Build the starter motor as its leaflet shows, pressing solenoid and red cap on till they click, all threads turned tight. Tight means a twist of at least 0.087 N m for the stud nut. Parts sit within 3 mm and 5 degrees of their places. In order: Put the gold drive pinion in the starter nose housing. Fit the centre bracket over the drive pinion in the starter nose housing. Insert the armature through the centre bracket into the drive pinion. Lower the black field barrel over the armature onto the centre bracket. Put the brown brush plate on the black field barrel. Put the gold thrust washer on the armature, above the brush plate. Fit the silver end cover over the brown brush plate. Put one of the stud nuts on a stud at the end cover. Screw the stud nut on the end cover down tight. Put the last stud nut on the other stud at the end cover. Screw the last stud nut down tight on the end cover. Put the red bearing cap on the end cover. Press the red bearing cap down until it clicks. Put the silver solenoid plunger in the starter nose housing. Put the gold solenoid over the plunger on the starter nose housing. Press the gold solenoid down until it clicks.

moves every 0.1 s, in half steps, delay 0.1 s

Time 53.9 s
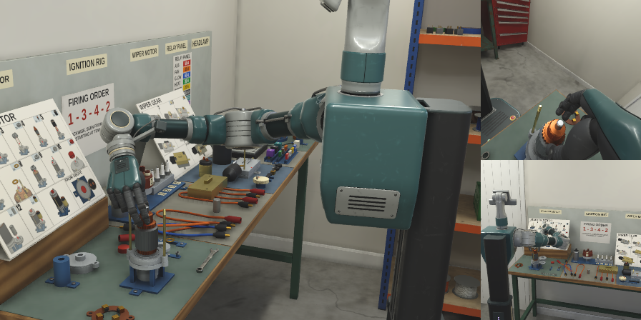C516 R450622547532595498504496400047t515515625i524578625m507577625r490539564l479539559e505584604

R503466499r500501501
R503474499r500501501
hold
hold
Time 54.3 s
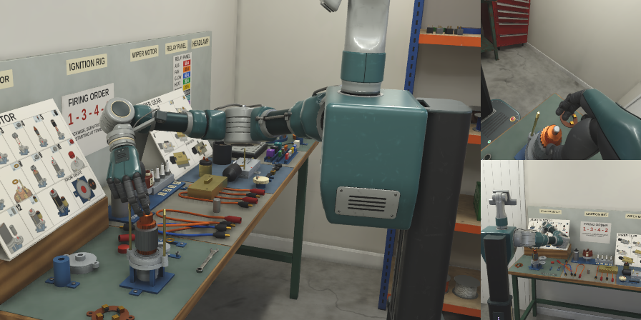C516 R450617547532595498504496400047t515515625i524578625m507577625r490540566l478539559e505582604

hold
R502478497
R502456497
R502448497
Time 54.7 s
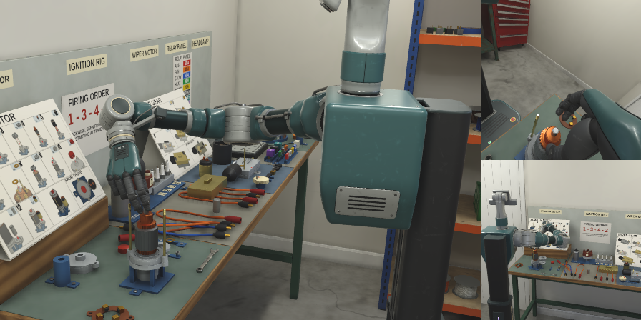C516 R450612547532595498504496400047t515515625i524578625m507577625r490540566l478539559e504581604

R502458497
R502474497
hold
hold
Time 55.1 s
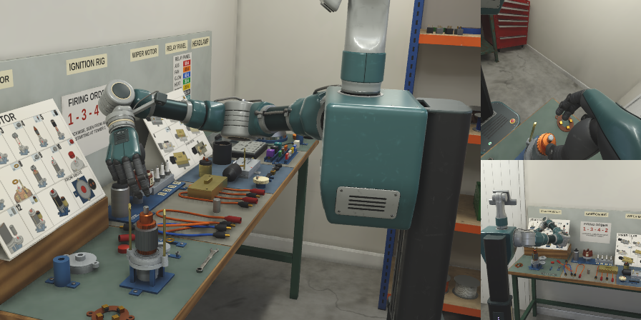C516 R450607547532595498504496400047t515515625i524578625m507577625r490540566l478539559e504579604

hold
B500499500
B500495500
B499489500
B499482501
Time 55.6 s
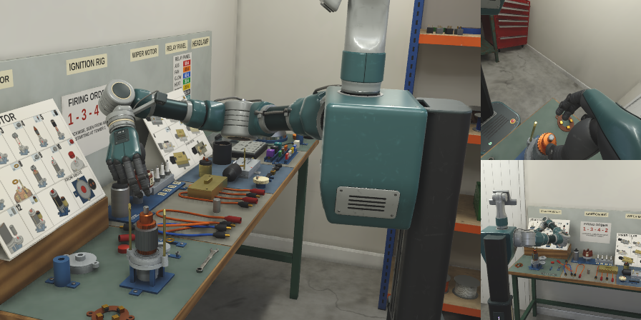C516 R451607548532595498504496400047t515515625i524578625m507577625r490540566l478539559e504579606

B499477501
B499471501
B498467500
B498462501
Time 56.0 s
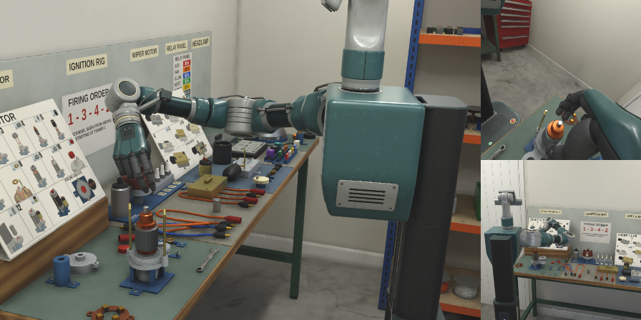C516 R453607560532595498505496400047t515515625i524578625m507577625r490540566l478539559e506579617

B498458501
B498455501
B498452501
B498449501
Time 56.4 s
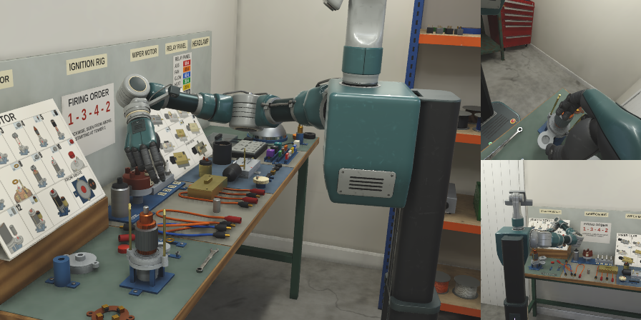C516 R456607578532595498505496400047t515515625i524578625m507577625r490540566l478539559e509579636

B498447502
B498446502
B497445502
B497445501
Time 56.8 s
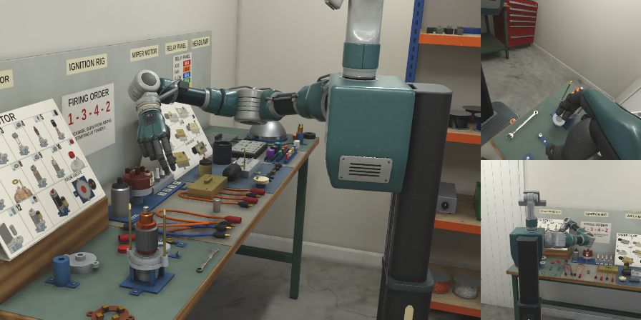C516 R460607599532595498505496400047t515515625i524578625m507577625r490540566l478539559e513579658

B497446501
B498447501
B498449501
B498451501
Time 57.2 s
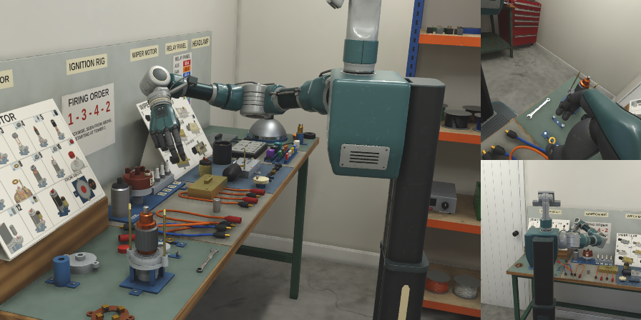C516 R464607621532595498506496400047t515515625i524578625m507577625r490540566l478539559e516579680

B498455501
R502498497 B498458502
B498462501
B498467501
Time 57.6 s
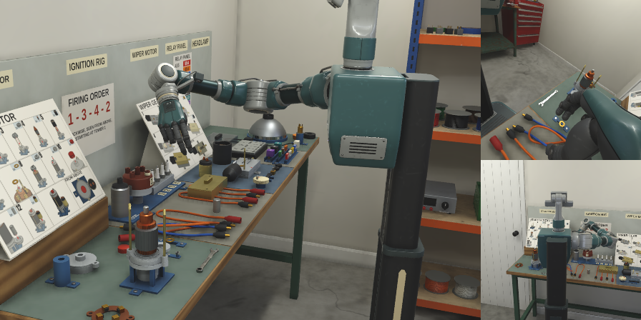C516 R466607639532595498506496400047t515515625i524578625m507577625r490540566l478539559e519579697

B499472500
B499477501
B499483501
B499489501
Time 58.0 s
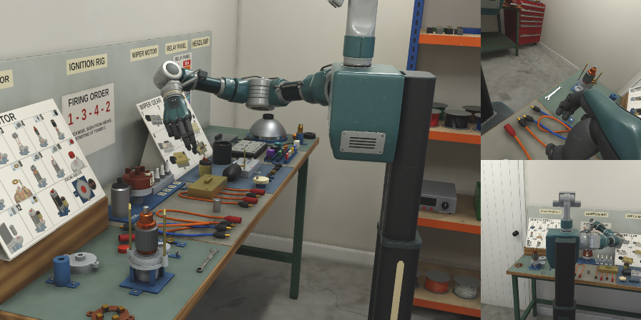C516 R468607649532595498506496400047t515515625i524578625m507577625r490540566l478539559e520579707

B500495500
hold
hold
R506504519500512500500t500497500i500504501m500504500
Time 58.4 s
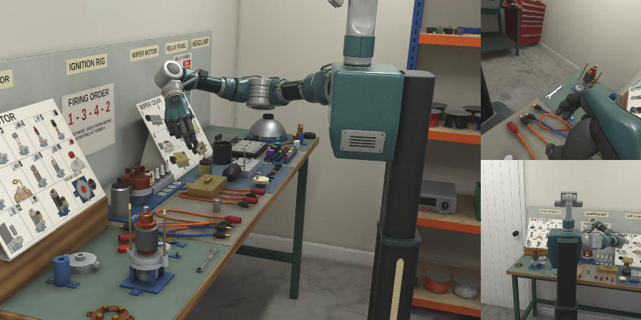C516 R468607649532595498506496400047t515515625i524578625m507577625r490540566l478539559e520579708

R510508546500526500500t500491500i500509501m500510500
R513512572500542500500t500486500i500514500m500515500
R516514586502552501500t500483500i500516500m500517500
R516516593502558501500t500482499i500516499m500517500
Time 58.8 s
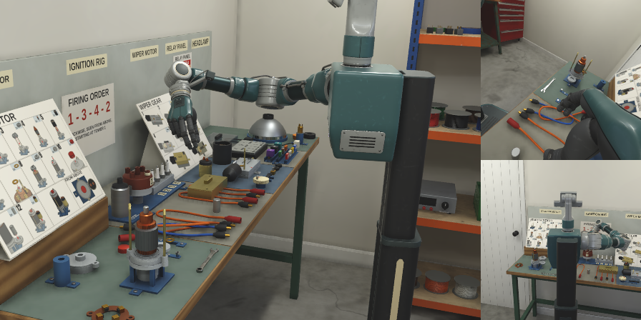C516 R470609663530595490479496402076t515502625i524593626m507593626r490540566l478539559e534579718

R517518595503558499500
R517518595503558499500i500505499
R517518595502558501500e597472540
R517518595502560501500e594464533
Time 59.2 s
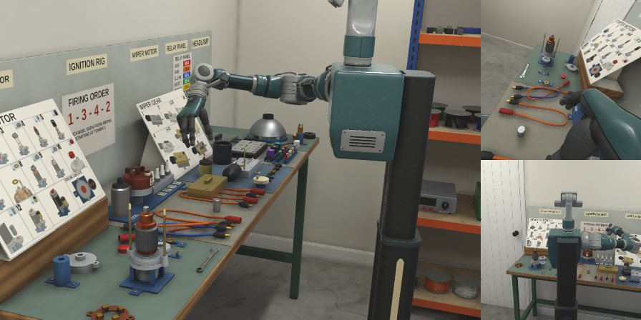C516 R473613683523595479440497420096t515490624i524603625m507604626r490540566l478539559e554575728

R519518596500560500500
R519516596500558500500
R517516595503558499500
R517516595503558499500
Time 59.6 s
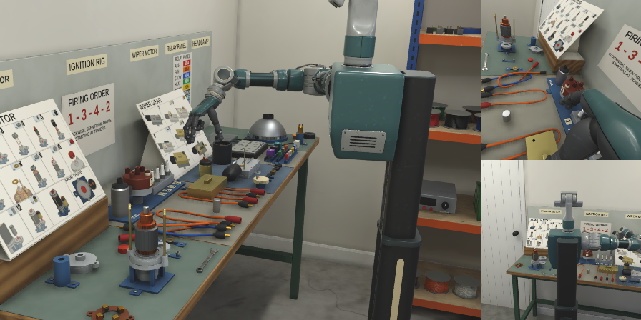C516 R475617704513595471412498452096t515490624i524604625m507604626r490540566l478539559e572568733

R517518595503558499500
R519518596502560501500
R520518594500560500500
R520516594501558498500
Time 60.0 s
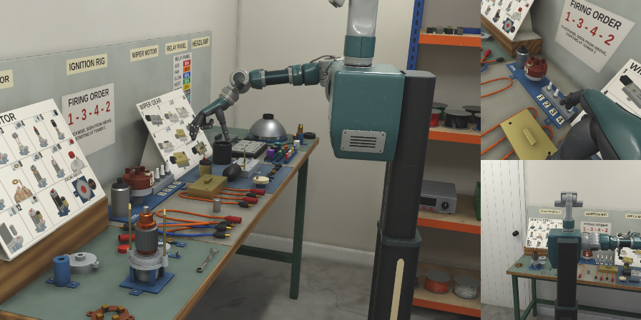C516 R478621724500595468400498494096t515490624i524604625m507604626r490540566l478539559e583560733

R519516593503558499500
R520518591503560499500
R520518591501560498500
R519516593501558498500
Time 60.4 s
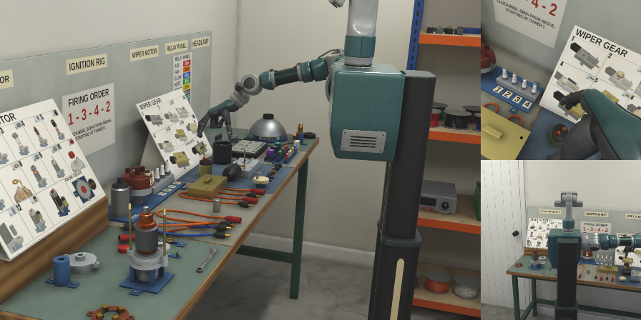C516 R482625745488595472407499536096t515490624i524604625m507604626r490540566l478539559e588555732

R519516593500558500500
R518516590500560500500
R518516590501560498500
R518516590501560498500
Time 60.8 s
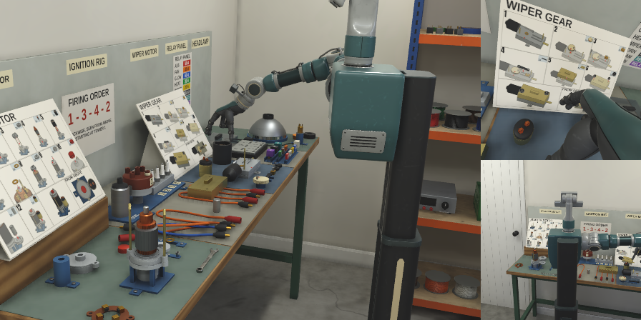C516 R484629765478595479430500571096t515490624i524604625m507604626r490540566l478539559e588555732

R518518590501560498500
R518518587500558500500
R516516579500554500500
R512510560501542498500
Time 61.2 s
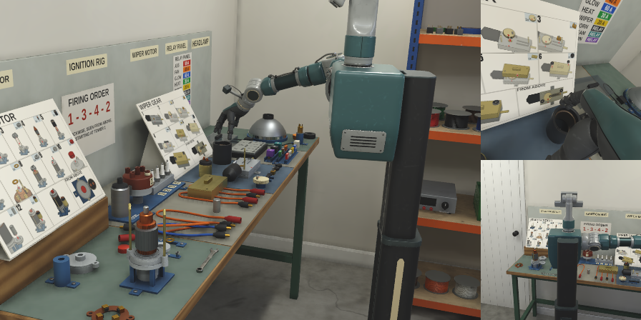C516 R487633785472595489464501593096t515490624i524604625m507604626r490540566l478539559e583561733

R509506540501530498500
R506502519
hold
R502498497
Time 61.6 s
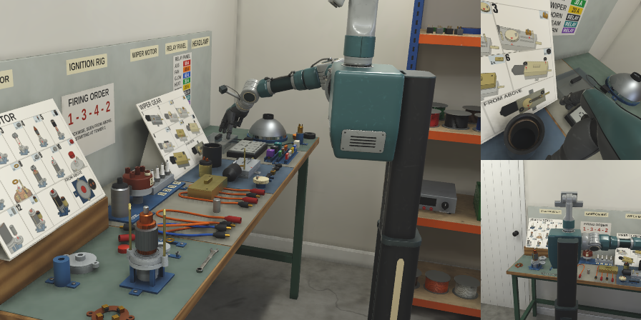C516 R488634791471595493477501597096t515490624i524604625m507604626r490540566l478539559e581564733

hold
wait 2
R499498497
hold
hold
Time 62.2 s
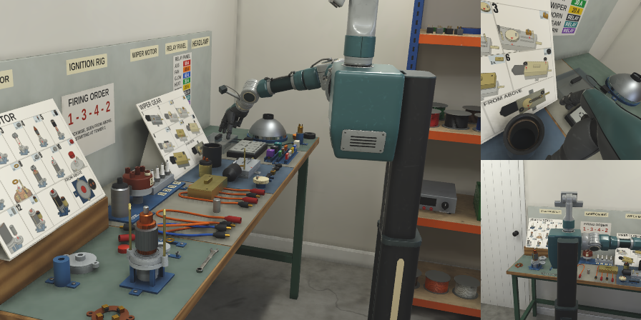C516 R488635791471596493477500597096t515490624i524604625m507604626r490540566l478539559e580564733

hold
R488504489501502503500
R471514482499502504500
R457524475500500507500
R450530473500500507500e463532497
